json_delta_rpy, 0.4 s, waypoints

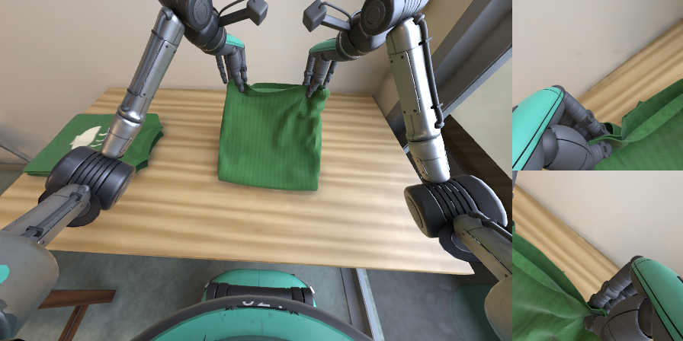R 585 -108 1000, 4 13 -99, 98 17 6, 0, tips 15 36 125, 21 52 126, 2 50 125, -13 47 122, -27 49 109. L 596 69 1004, 5 -13 -99, -99 15 -7, 0, tips 16 -38 124, 22 -52 126, 3 -46 125, -12 -47 122, -28 -48 109. Base. Head 3 46. Camera 150 4 1248, 57 4 -82, 5 -100 -1

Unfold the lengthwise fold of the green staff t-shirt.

{"right": {"position": {"x": -30.0, "y": 0.7, "z": 26.3}, "rotation": {"roll": 1.0, "pitch": -2.7, "yaw": 0.6}, "thumb": {"thumb_x": 5.7, "thumb_y": 44.2, "thumb_z": -25.0}, "index": {"index_x": -3.0, "index_y": -27.6, "index_z": -14.5}, "middle": {"middle_x": 4.0, "middle_y": -12.2, "middle_z": -7.2}, "ring": {"ring_x": 0.0, "ring_y": -0.1, "ring_z": 0.0}, "little": {"little_x": 0.0, "little_y": 0.5, "little_z": 0.0}}, "left": {"position": {"x": -31.7, "y": 0.1, "z": 26.0}, "rotation": {"roll": -0.8, "pitch": -3.0, "yaw": -0.8}, "thumb": {"thumb_x": 5.1, "thumb_y": -41.5, "thumb_z": -24.5}, "index": {"index_x": -3.6, "index_y": 25.4, "index_z": -13.2}, "middle": {"middle_x": 1.9, "middle_y": 10.0, "middle_z": -6.7}, "ring": {"ring_x": 0.1, "ring_y": 0.2, "ring_z": -0.5}, "little": {"little_x": 0.1, "little_y": 0.0, "little_z": 0.0}}}
